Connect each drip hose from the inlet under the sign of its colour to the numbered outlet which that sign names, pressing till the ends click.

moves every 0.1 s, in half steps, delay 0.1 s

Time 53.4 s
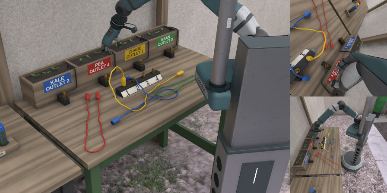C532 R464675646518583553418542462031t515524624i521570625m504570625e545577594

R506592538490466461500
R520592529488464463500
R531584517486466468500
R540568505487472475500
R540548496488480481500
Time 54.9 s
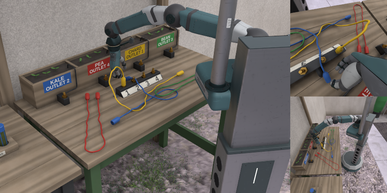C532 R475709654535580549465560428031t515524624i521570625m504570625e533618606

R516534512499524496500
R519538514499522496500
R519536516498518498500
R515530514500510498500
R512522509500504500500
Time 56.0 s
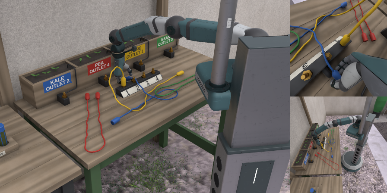C532 R481721658547579540453561436030t515524624i521570625m504569625e535632610

Ri500496500m500495500
Rt500503500i500496500m500495500
Rt500503500i500496500m500495500
Rt500498500i500496500m500499500
Ri500496500
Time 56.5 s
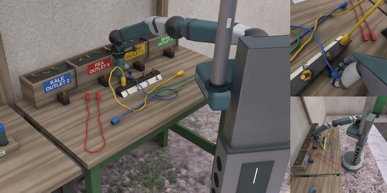C532 R481721659547579540453561436021t515528624i521564625m504563626e535632610

Ri500496500m500501499
Ri500495500
Rt501506499i500497499m500498499
Rt502524493i499487495m501492497
Rt504538484i499478489m501487495
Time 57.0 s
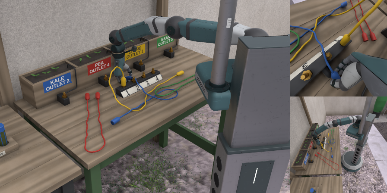C532 R481721658547579540453561436021t515525624i521560626m504563625e535632610

Rt505541480i498473486m501486494
Ri500472486
Ri503472486
hold
Rm500486494
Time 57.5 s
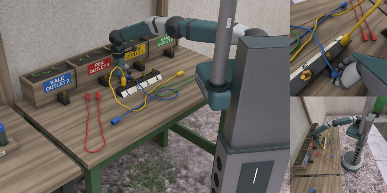C532 R481721659547579540453561436015t515530623i521560625m505560624e535632610

hold
R500498498
R504480493
R508456483
R513428476502504502500
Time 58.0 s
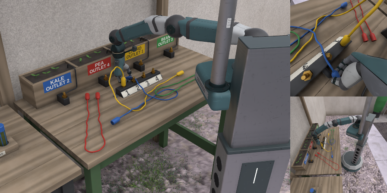C532 R481720658547579540453561436015t515530623i521560625m505560625e535628610

R517408471505510505500
R515398477508528510500
R511396486513544515500
R509404496513552517500
R506416499510554519500
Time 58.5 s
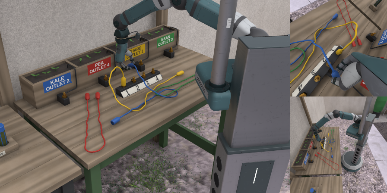C532 R484696652548580537438560450015t515530623i521560625m505560625e540595606

R504426501510556521500
R503434503507554522500
R505442503507554524500
R505450503505554526500
R506460501502552527500
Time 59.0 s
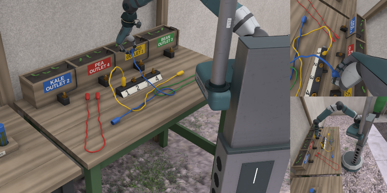C532 R486677652545587519412547494015t515530623i521560625m505560625e550576601

R506468501502552527500
R508478502500550529500
R507486504499550531500
R508492502497550532500
R510496502497550534500
